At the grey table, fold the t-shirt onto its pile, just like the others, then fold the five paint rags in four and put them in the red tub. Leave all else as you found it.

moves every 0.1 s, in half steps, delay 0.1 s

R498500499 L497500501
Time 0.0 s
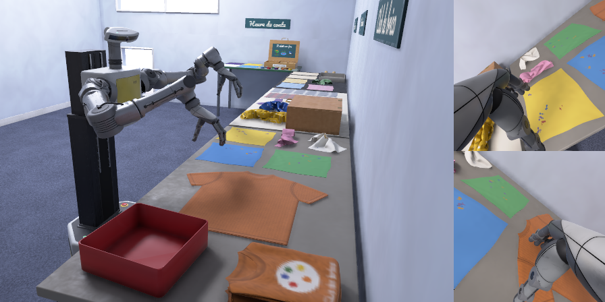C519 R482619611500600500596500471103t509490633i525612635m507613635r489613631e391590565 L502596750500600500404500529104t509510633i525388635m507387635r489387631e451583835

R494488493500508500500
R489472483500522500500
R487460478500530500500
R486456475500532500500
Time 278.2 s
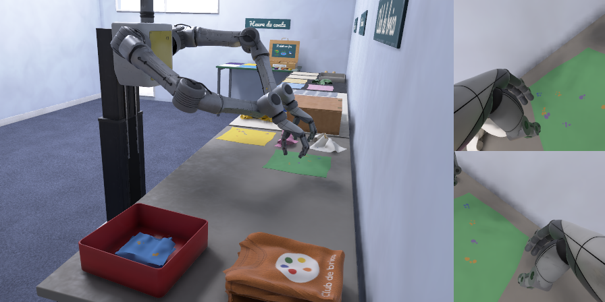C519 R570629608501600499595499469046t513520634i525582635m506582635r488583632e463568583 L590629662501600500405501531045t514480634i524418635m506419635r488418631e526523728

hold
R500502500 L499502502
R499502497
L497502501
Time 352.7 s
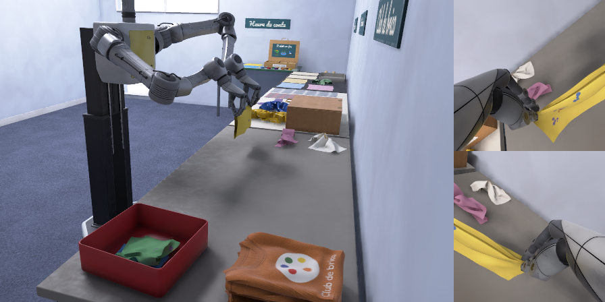C519 R510602657501600499594499467000t517541634i522555635m503551635r488550631e435565592 L530602713501600499406501533000t517460634i526449635m506449635r488448631e491505796

Rt504532485 Lt504466484 B500432501
Rt504532485 Lt504466484 B500429501
Rt504532485 Lt504466484 B500428501
Rt504532485 Lt504466484 B500426501
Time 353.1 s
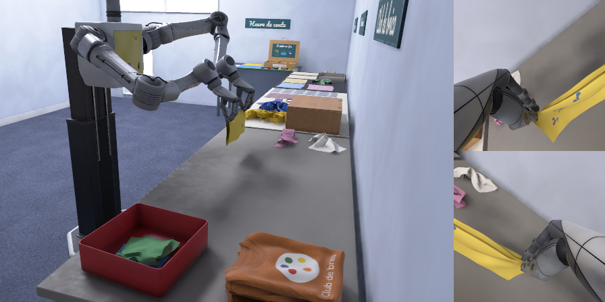C519 R501602629501600499595499468000t517541634i522555635m503551635r488550631e426565564 L520602685501600499406501533000t517460634i526449635m506449635r488448631e481505768

Rt504532485 Lt504466484 B500425501
Rt504532485 Lt504466484 B500425502
Rt504532485 Lt504466484 B500425502
Rt504532485 Lt504466484 B500425501
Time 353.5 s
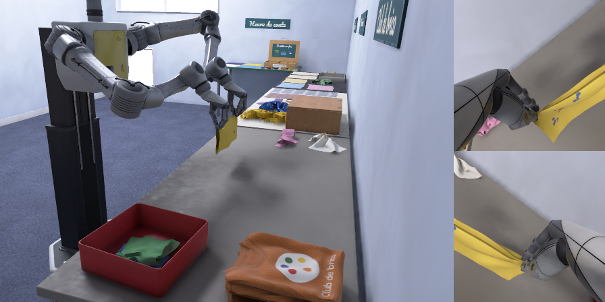C519 R490602600501600500595499468000t517541634i522555635m503551635r488550631e416565534 L509602655501600499405501532000t517460634i526449635m506449635r488448631e470505738

Rt504532485 Lt504466484 B500425501
Rt504532485 Lt504466484 B500427501
Rt504532485 Lt504466484 B500428501
Rt504532485 Lt504466484 B500430501
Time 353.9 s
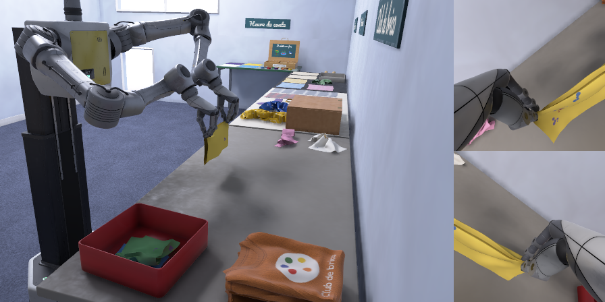C519 R480602570501600500595499468000t517541634i522555635m503551635r488550631e406565505 L499602625501600499405501532000t517460634i526449635m506449635r488448631e459505708

Rt504532485 Lt504466484 B500432501
Rt504532485 Lt504466484 B500435501
Rt504532485 Lt504466484 B500438501
Rt504532485 Lt504466484 B500441501
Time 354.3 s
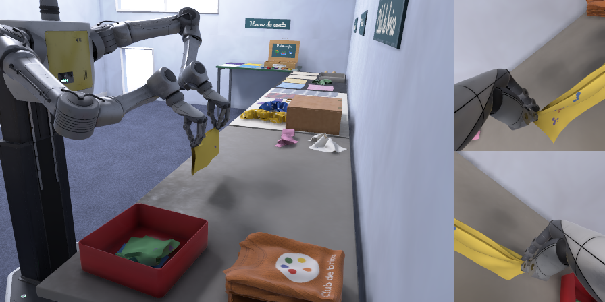C519 R472602547501600500595499469000t517541634i522555635m503551635r488550631e399565484 L491602602501600499405501532000t517460634i526449635m506449635r488448631e452505688

Rt504532485 Lt504466484 B499445501
Rt504532485 Lt504466484 B500449501
Rt504532485 Lt504466484 B500453501
Rt504532485 Lt504466484 B500457501
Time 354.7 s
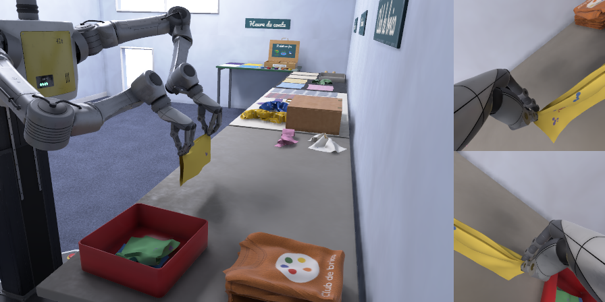C519 R464602523501600500595499469000t517541634i522555635m503551635r488550631e390565457 L482602578501600500405502532000t517460634i526449635m506449635r488448631e442505661

Rt504532485 Lt504466484 B500462501
Rt504532485 Lt504466484 B500468501
Rt504532485 Lt504466484 B500473500
Rt504532485 Lt504466484 B500478500
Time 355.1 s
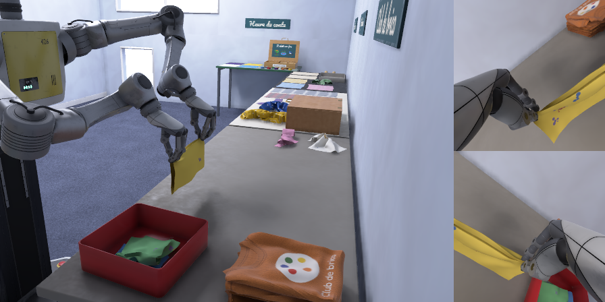C519 R459602509501600500595499469000t517541634i522555635m503551635r488550631e386565443 L478602565501600500405501531000t517460634i526449635m506449635r488448631e438505648

Rt504532485 Lt504466484 B500483500
Rt504532485 Lt504466484 B500488500
Rt504532485 Lt504466484
Rt504532485 Lt504466484
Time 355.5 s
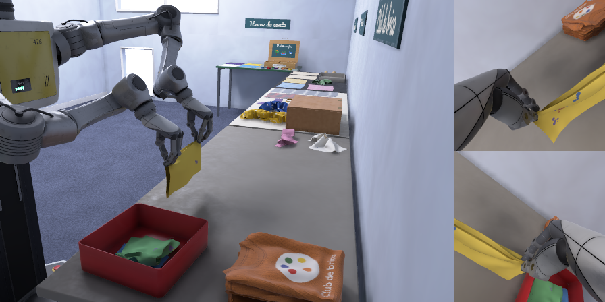C519 R458602504501600500595499469000t517541634i522555635m503551635r488550631e384565439 L476602560501600500405501531000t517460634i526449635m506449635r488448631e436505643

Rt504532485 Lt504466484
Rt504532485 Lt504466484
Rt504532485 Lt504466484
Rt504532485 Lt504466484
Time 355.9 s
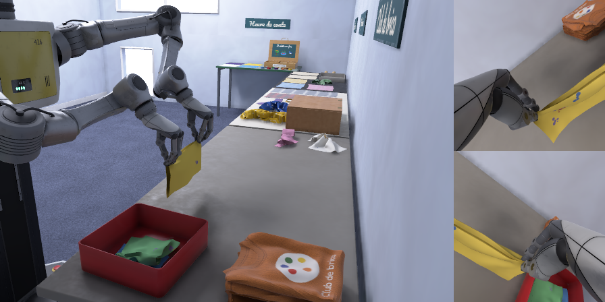C519 R458602505501600499595499469000t517541634i522555635m503551635r488550631e384565439 L476602561501600499405501531000t517460634i526449635m506449635r488448631e436505643

Rt504532485 Lt504466484
Rt504532485 Lt504466484
Rt504532485 Lt504466484
Rt504532485 Lt504466484
Rt504532485 Lt504466484
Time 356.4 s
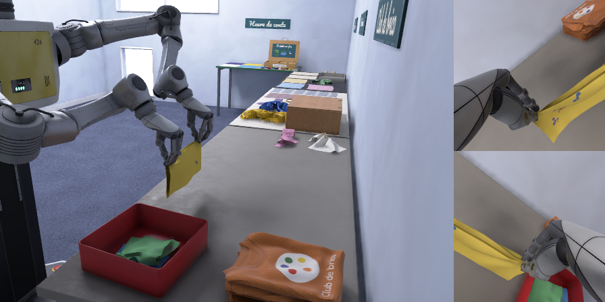C519 R458602505501600499595499469000t517541634i522555635m503551635r488550631e384565439 L476602560501600499405501531000t517460634i526449635m506449635r488448631e436505643

R487504501501500503500t504532485 L487502501501500503500t504466484
R470508506502500505500t504532485 L470506506502500505500t504466484
R460510510502500505500t504532485 L460510510502500505500t504466484
R458510510502500507500t504532485 L455510511502500507500t504466484
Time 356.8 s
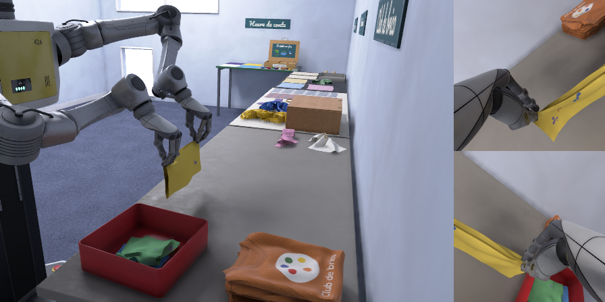C519 R454603506499600501595501469000t517541634i522555635m503551635r488550631e383567438 L472603561499600500405499531000t517460634i526449635m506449635r488448631e435505644

R458510510502500507500t504532485 L455510511503500508500t504466484
R458510510503500508500t504532485 L458512510503500508500t504466484e499492497
R458512510503500508500t504532485 L458512510503500508500t504466484
R458512510503500510500t504532485 L458510510503500508500t504466484
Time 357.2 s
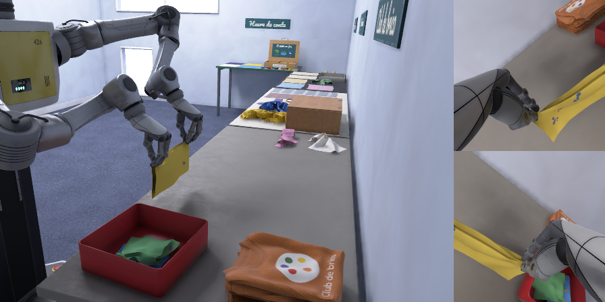C519 R445605508494600503595507469000t517541634i522555635m503551635r488550631e381570438 L463605564494600502405493531000t517460634i526449635m506449635r488448631e435505645

R457512512501500509500t504532485e496504499 L460512510503498508500t504466484
R459514512502500507500t504532485e496504500 L459514512503498508500t504466484
R461516513502500507500t504532485 L461516513503500508500t504466484
R461516513502500507500t504532485 L461516513502502507500t504466484
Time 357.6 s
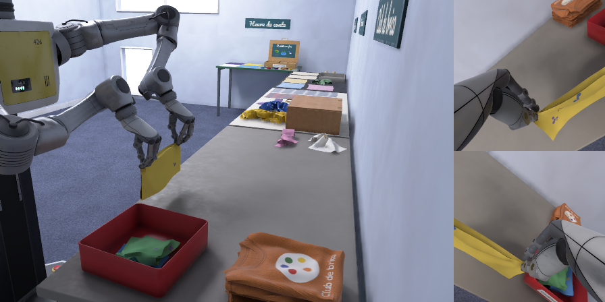C519 R437608511488599504594512469000t517541634i522555635m503551635r488550631e379572438 L455607567488599504406488530000t517460634i526449635m506449635r488448631e434505647

R461516513502500507500t504532485 L461516513502500507500t504466484
R461516513503500508500t504532485 L461516513503500508500t504466484
R461516513503500508500t504532485e499502497 L461516513503500508500t504466484
R462516511502500507500t504532485e507484492 L459516512502500507500t504466484e499502502
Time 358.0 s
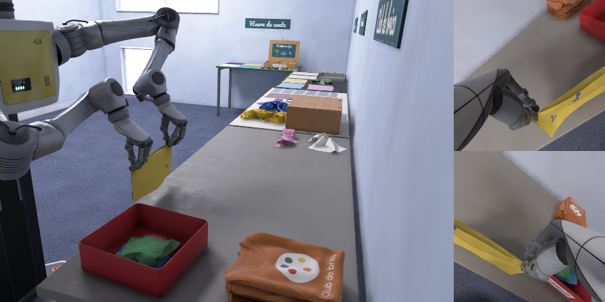C519 R428611514483598506594518469000t517541634i522555635m503551635r488550631e377575438 L447611570483598506406482530000t517460634i526449635m506449635r488448631e433508649

R463518512502500507500t504532485e507484494 L463518512502500505500t504466484
R465522513502500505500t504532485 L466522511502500505500t504466484
R468524511502500505500t504532485 L468524511502500505500t504466484
R469524509502500505500t504532485 L468524511502500505500t504466484
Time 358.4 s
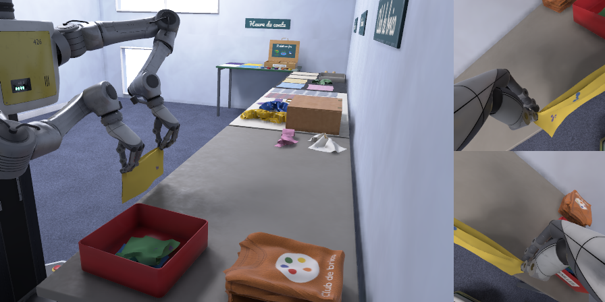C519 R421615517479598507593522470000t517541634i522555635m503550635r488550631e377576438 L439615572479598507407478530000t517460634i526449635m506448635r488448631e433510650

R469524509502500505500t504532485 L467524509502500505500t504466484
R466526511500500504500t504532485 L466526511t504466484
R471530508500500504500t504532485 L471528508501500503500t504466484
R478534507t504532485 L478534507t504466484
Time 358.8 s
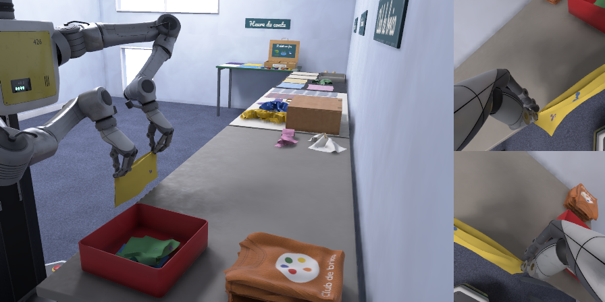C519 R415619519476597508592525470000t517541634i522555635m503550635r488550631e375579439 L433619574476597508408475530000t517460634i526449635m506448635r488448631e434514650

R483538504t504532485 L483538504t504466484e507524494
R484538503t504532485 L483538504t504466484e506524496
R487528501t504532485 L486528503t504466484e504518495
Rt504532485 Lt504466484
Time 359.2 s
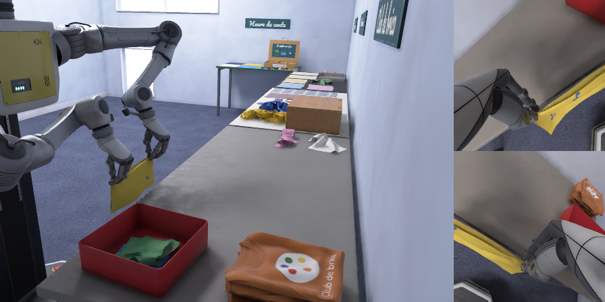C519 R411628520475596508592526470000t517541634i522555635m503550635r488550631e371584440 L429627576475597508408474530000t517460634i526449635m506448635r488448631e435521649

Rt504532485 L496504499t504466484
R498502499t504532485 Lt504466484
Rt504532485 Lt504466484
Rt504532485 Lt504466484
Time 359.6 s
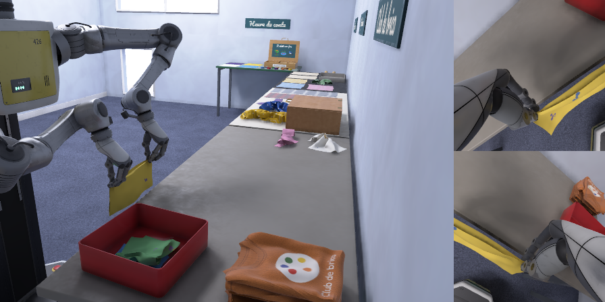C519 R411628520475597508592526470000t517541634i522555635m503550635r488550631e371584440 L429628576475597508408474530000t517460634i526449635m506448635r488448631e435522649

Rt504532485 L498500499t504466484
Rt504532485 Lt504466484
Rt504532485 Lt504466484
Rt504532485 Lt504466484
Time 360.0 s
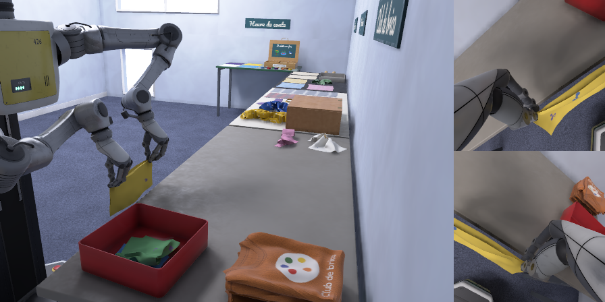C519 R411628520475597508592526470000t517541634i522555635m503550635r488550631e371584440 L429628576475597508408474530000t517460634i526449635m506448635r488448631e435522649

Rt504532485 Lt504466484
Rt504532485 Lt504466484
R506508496t504532485 L508508497t504466484
R518518492t504532485 L518518492t504466484
R526524488t504532485 L526524488t504466484
R528526487t504532485e505490493 L528524489t504466484
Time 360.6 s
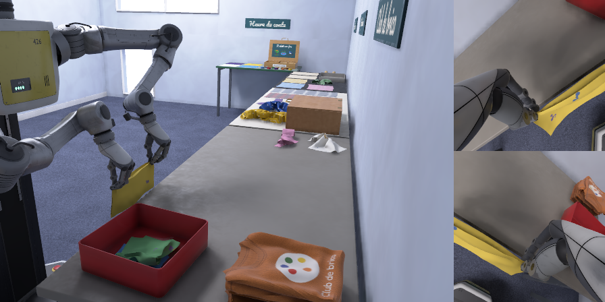C519 R414631519475596508592526470000t517541634i522555635m503550635r488550631e371584440 L432631575475597508408474530000t517460634i526449635m506448635r488448631e436523647

R528522487501500498500t504532485 L528522489t504466484
R528518487t504532485 L528518487t504466484
R528518487t504532485 L528516487t504466484e504516495
R529518485t504532485 L528518487t504466484e501520496
